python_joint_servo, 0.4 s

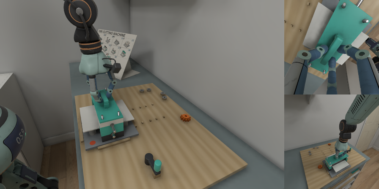R joints 9 12 131 5 26 167, 374 -52 984, 10 1 -99, -99 -1 -10, 24, tips 0 -18 150, 18 12 147, -18 12 148. Torso joints 313. Base. Camera 308 -504 1237, 37 79 -49, 91 -41 3
arm.servo_j([0.151, 0.217, 2.282, 0.081, 0.458, 2.915])
arm.gripper.move(0.024)
arm.move_thumb(0.000, -0.018, 0.150)
arm.move_index(0.018, 0.012, 0.147)
arm.move_middle(-0.018, 0.012, 0.148)
torso.move(0.313)
base.move(0.000, 0.000, 0.000)

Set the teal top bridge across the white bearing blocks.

arm.servo_j([0.116, 0.201, 2.184, 0.089, 0.591, 2.707])
arm.gripper.move(0.045)
arm.move_thumb(0.000, -0.028, 0.146)
arm.move_index(0.027, 0.015, 0.146)
arm.move_middle(-0.025, 0.014, 0.147)
